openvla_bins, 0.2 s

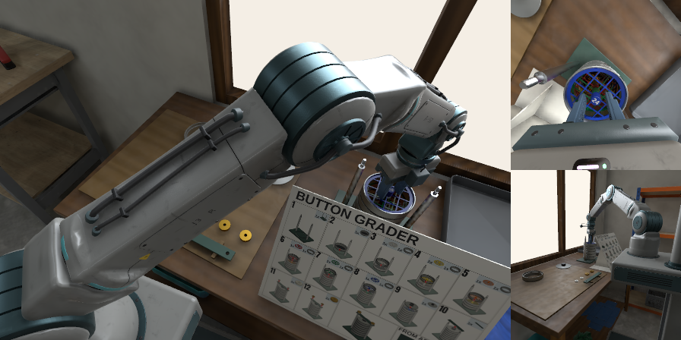R 316 48 706, -2 62 78, 96 -22 19, 36. Base. Camera 753, 2 -62 -78

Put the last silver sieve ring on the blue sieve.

128 123 121 128 128 128 83 128 128 128
